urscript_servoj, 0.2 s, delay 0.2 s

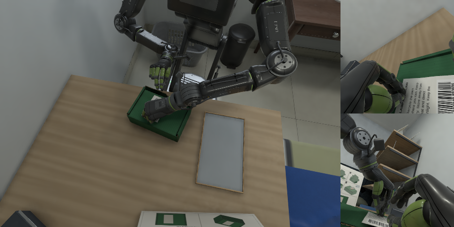R joints 21 29 -80 113 -78 -73 110, 422 -18 129, 87 26 -41, 45 -14 88, 18, tips 15 30 124, 24 63 125, 6 63 125, -10 40 66, -22 40 59. L joints 73 29 -90 83 82 -31 -8, 552 -1 99, 10 -18 -98, -49 84 -21, 0, tips 16 -47 123, 24 -53 126, 7 -51 124, -10 -43 56, -22 -42 51. Torso joints 433. Base. Camera 844 200 798, -43 -17 -89, -41 91 2
servoj([0.3622, 0.5033, -1.4043, 1.9664, -1.3608, -1.2802, 1.9268]) # right
rq_move(206) # right
set_thumb([0.015, 0.030, 0.124]) # right
set_index([0.024, 0.063, 0.125]) # right
set_middle([0.006, 0.063, 0.125]) # right
set_ring([-0.010, 0.040, 0.066]) # right
set_little([-0.022, 0.040, 0.059]) # right
servoj([1.2685, 0.5086, -1.5771, 1.4561, 1.4362, -0.5361, -0.1435]) # left
rq_move(255) # left
set_thumb([0.016, -0.047, 0.123]) # left
set_index([0.024, -0.053, 0.126]) # left
set_middle([0.007, -0.051, 0.124]) # left
set_ring([-0.010, -0.043, 0.056]) # left
set_little([-0.022, -0.042, 0.051]) # left
set_torso([0.433])
set_base([0.000, 0.000, 0.0000])

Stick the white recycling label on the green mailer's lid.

servoj([0.3377, 0.7280, -1.3847, 2.2092, -1.3371, -1.2888, 1.9096]) # right
rq_move(160) # right
set_thumb([0.015, 0.021, 0.124]) # right
set_index([0.024, 0.073, 0.125]) # right
set_middle([0.006, 0.073, 0.125]) # right
set_ring([-0.010, 0.040, 0.065]) # right
servoj([1.2534, 0.5663, -1.6069, 1.6033, 1.2715, -0.5215, 0.0304]) # left
set_thumb([0.016, -0.058, 0.118]) # left
set_index([0.021, -0.045, 0.122]) # left
set_middle([0.005, -0.045, 0.121]) # left
set_little([-0.021, -0.041, 0.052]) # left
set_base([0.000, 0.000, -0.0002])
